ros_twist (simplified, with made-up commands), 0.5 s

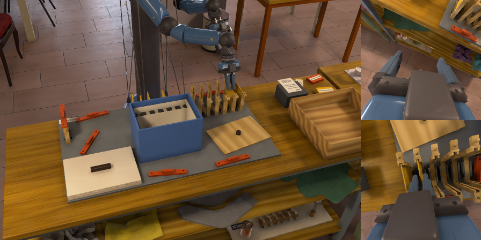R 695 20 121, 43 -11 -90, -26 -97 0, 14. L 392 216 142, 64 0 -77, 0 -100 0, 94. Base. Camera 1832 -1006 1200, -64 42 -65, 53 85 2

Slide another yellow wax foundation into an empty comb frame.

right_twist: {linear: {x: -0.028, y: -0.076, z: 0.102}, angular: {x: -0.01, y: 0.00, z: 0.01}}
right_gripper: {position: 0.017}
left_twist: {linear: {x: 0.000, y: 0.000, z: 0.000}, angular: {x: 0.00, y: 0.00, z: 0.00}}
left_gripper: {position: 0.094}
cmd_vel: {linear: {x: 0.000, y: 0.000}, angular: {z: 0.000}}
